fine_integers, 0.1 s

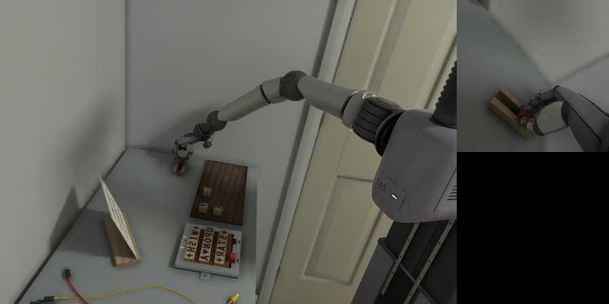R 451 -601 830, 4 -3 -100, 89 -45 5, 9, tips 12 27 104, 20 49 106, 5 49 105, -8 34 53. Base. Camera 681 500 1495, -30 -82 -48, -95 27 14
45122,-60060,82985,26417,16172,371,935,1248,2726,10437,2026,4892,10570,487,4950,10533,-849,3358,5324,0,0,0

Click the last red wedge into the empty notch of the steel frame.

45147,-60115,83598,26416,16169,374,0,1333,3675,10176,1923,4357,10411,541,4427,10351,-850,3355,5160,-2,3,3
